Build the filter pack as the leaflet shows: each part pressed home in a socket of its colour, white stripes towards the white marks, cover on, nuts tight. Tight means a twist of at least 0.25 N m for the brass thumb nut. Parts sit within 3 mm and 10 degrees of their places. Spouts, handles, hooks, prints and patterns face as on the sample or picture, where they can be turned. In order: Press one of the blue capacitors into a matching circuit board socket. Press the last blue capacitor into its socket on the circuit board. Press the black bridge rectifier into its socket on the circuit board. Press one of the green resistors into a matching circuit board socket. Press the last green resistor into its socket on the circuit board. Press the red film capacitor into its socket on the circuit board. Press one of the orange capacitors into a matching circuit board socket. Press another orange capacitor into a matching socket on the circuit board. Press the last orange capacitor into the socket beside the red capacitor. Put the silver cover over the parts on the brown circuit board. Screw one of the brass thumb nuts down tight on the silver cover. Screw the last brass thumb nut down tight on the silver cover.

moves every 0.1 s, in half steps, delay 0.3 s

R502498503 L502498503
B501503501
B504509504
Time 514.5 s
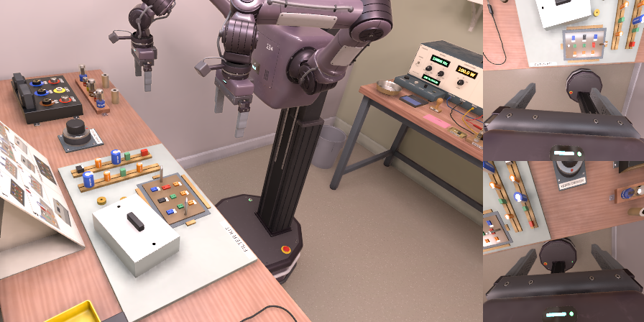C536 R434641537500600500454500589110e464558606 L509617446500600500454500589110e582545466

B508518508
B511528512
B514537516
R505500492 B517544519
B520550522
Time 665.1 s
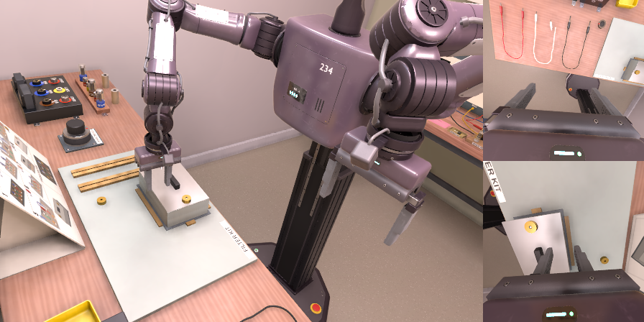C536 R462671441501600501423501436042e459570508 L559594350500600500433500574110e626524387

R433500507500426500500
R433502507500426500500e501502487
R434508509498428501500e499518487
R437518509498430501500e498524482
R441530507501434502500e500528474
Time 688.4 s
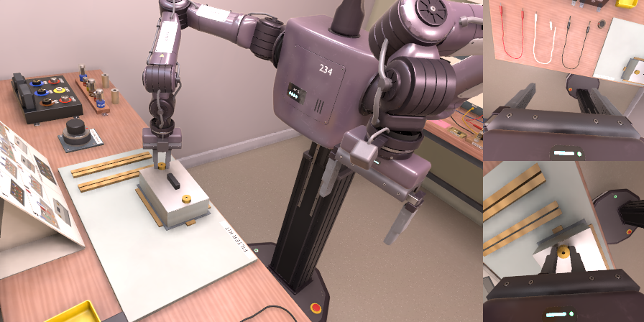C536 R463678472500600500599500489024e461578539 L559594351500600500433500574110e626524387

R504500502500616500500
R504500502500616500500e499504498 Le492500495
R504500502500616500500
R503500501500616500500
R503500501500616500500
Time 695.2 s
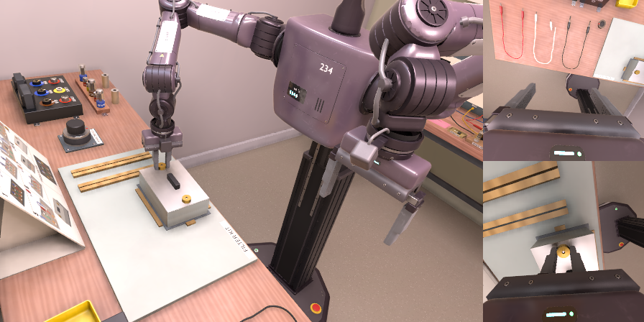C536 R463678472500600500598500522025e461577539 L559594350500600500433500574110e626524387

R504498502500616500500e499504498
R504498502500616500500
R504498502500614500500
R504498502500616500500
R504498502500616500500e498506497
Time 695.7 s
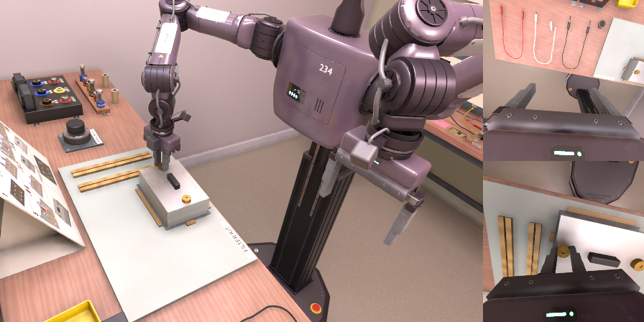C536 R463678472500600500555500416025e461580540 L559594350500600500433500574110e626524387

R506498501500616500500
R506498501500616500500
R506498501500616500500
R504498500500616500500e498504497
R504498500500616500500
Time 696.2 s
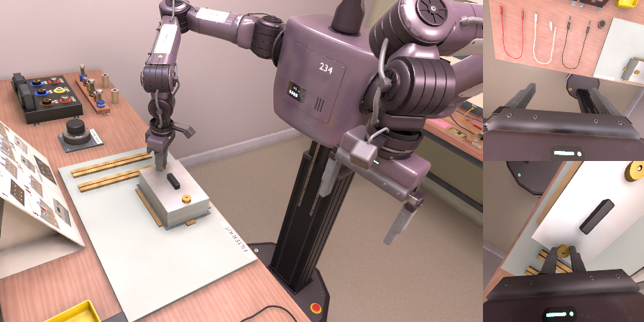C536 R463678472500600500450500414025e461582541 L559594351500600500433500574110e626524387

R504498500500614500500
R504498500500616500500e498504494
R504498500500616500500
R503500501500616500500
R502500499500612500500
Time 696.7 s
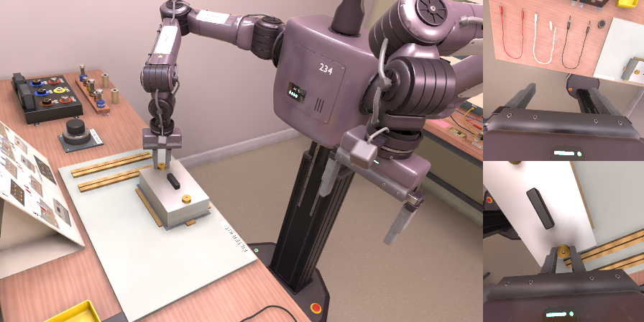C536 R463678473500600500400500495025e462584541 L559594351500600500433500574110e626524387

R502498499500592500500
R502498499500566500500e497500492
R502498499500536500500
hold
hold
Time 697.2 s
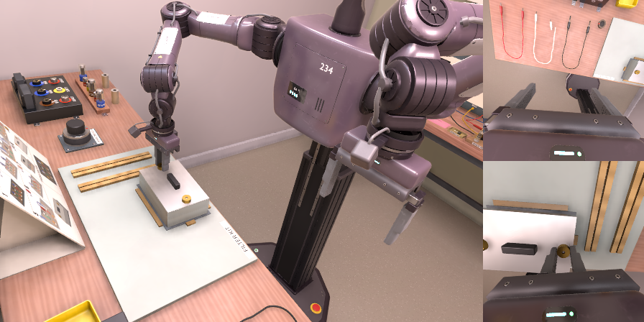C536 R463679472500600500440500580025e462585542 L559594351500600500433500574110e626524387

R501498502500500500510
R501498502500500500508
hold
hold
hold
R503500501
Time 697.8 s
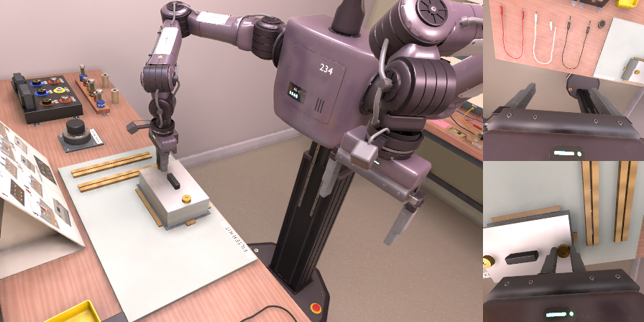C536 R463679472500600500448501586027e462585542 L559594350500600500433500574110e626524387

R503500501500494500500
R501498502500474500500
R501498502501450502500
R501500502501420502500
R503500501500396500500
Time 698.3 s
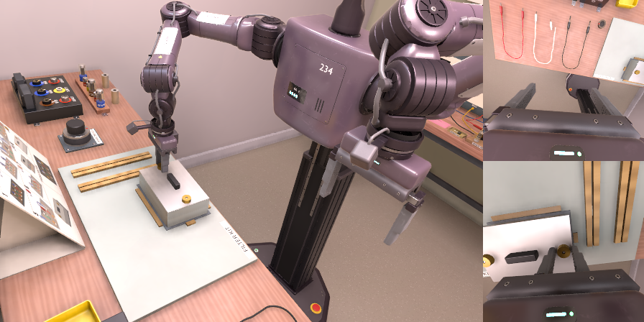C536 R463678472500600500437500578033e462585542 L559594350500600500433500574110e626524387

R503498501500386500500e497492492
R501498502500384500500
R501498502500384500500
R501500502500384500500e496488491
R503500501500384500500
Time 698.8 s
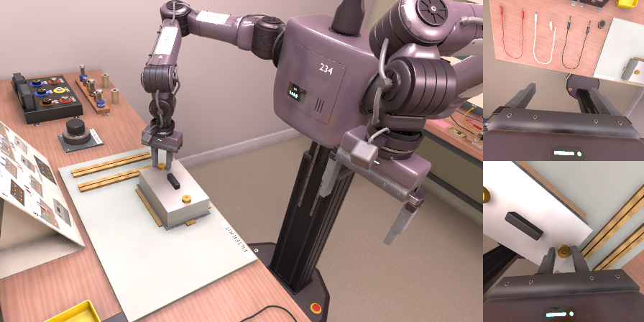C536 R463678472500600500400500499033e462584541 L559594350500600500433500574110e626524387

R503498501500384500500
R501498502500384500500
R501498502500384500500
R501498502500384500500e497490492
R501498502500384500500
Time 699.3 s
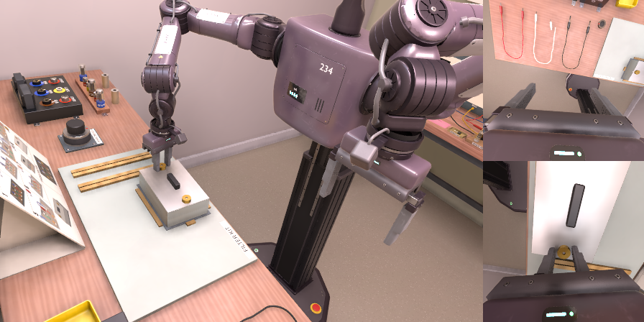C536 R463679472500600500466500406033e461582540 L559594350500600500433500574110e626524387

R501498502500384500500
R503500501500386500500
R503500501498384501500e498488494
R501498502498384501500
R501498502500384500500
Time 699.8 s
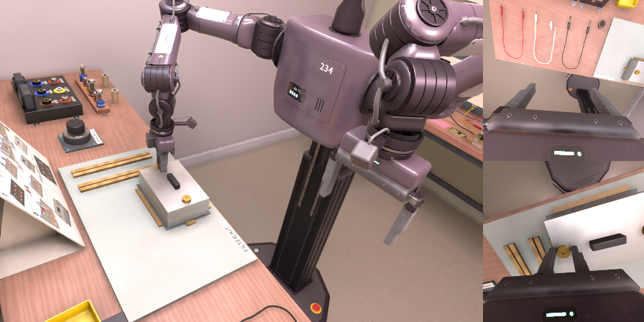C536 R463679472500600500560500420033e461580540 L559594350500600500433500574110e626524387

R501500502500384500500
R500498500500384500500e498490489
R503498501500384500500
R503498501500384500500
R501498502500388500496e498490489
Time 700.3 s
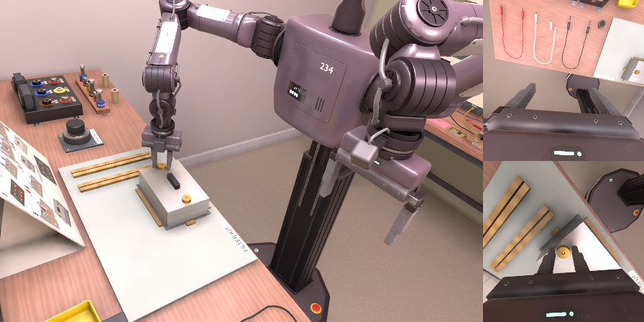C536 R463679472500600500596500529033e461577539 L559594351500600500433500574110e626524387

R501500502500410500500
R501498502500434500467
R502498503500464500500
hold
hold
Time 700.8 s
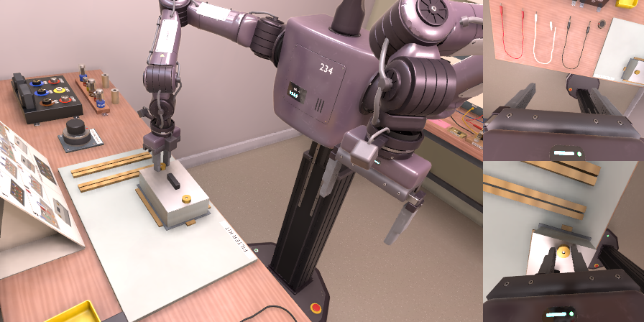C536 R463679472500600500546500589025e461575538 L559594350500600500433500574110e626524387

hold
R501498502
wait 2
R501498502500524500500
R501498502500554500500
R501498502500582500500e499504498
R501498502500604500500
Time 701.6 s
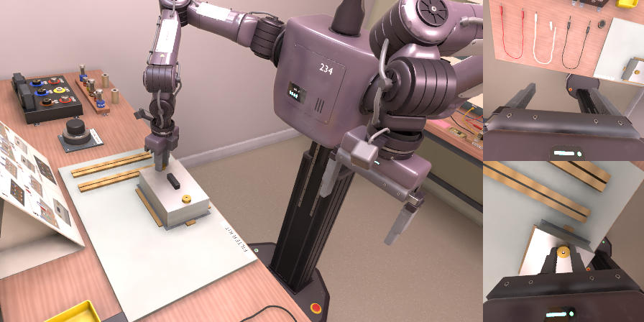C536 R463679472500600500548500588025e461576538 L559594350500600500433500574110e626524387

R502498503500614500500
R502498503500616500500e500506496
R502498503500614500500
R502498503500614500500
R502498503500616500500
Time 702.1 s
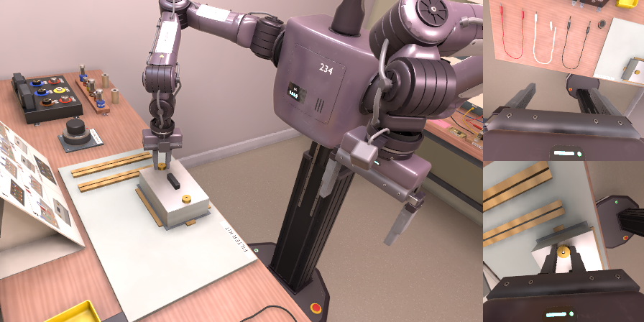C536 R463679472500600500599500511025e461577539 L559594350500600500433500574110e626524387

R504498502500616500500e499506498
R504498502500616500500
R504498502500616500500
R504498502500616500500
R504498502500616500500e498506497
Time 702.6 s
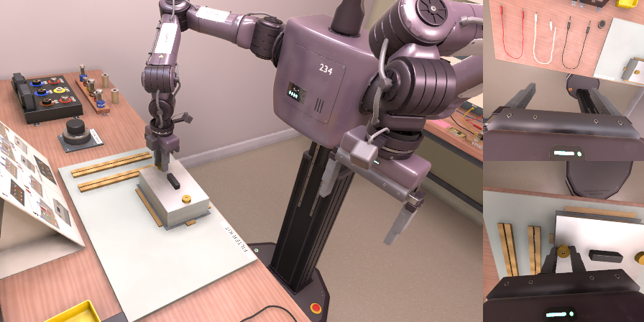C536 R463679472500600500555500416025e461580540 L559594350500600500433500574110e626524387

R506498501500616500500
R506498501500616500500
R506498501500616500500e498504497
R504498500500616500500
R504500500500616500500
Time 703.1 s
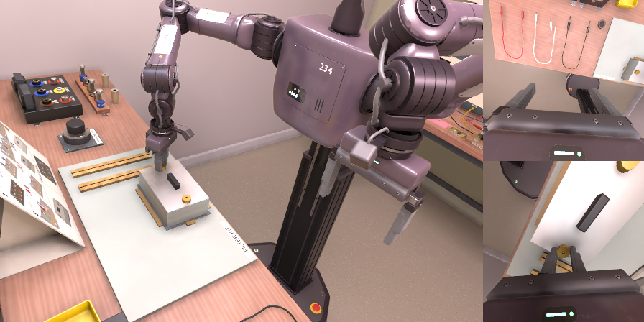C536 R463679472500600500450500413025e461582541 L559594351500600500433500574110e626524387

R504500500500616500500
R504500500500616500500e498504494 L503500501
R503500501500616500500
R503500501500616500500
R503498501500486500500
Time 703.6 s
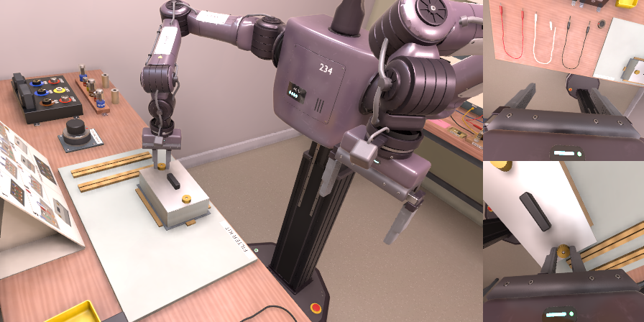C536 R463679472500600500401500516025e462584541 L559594351500600500433500574110e626524387

hold
hold
hold
hold
R503498501500514500500
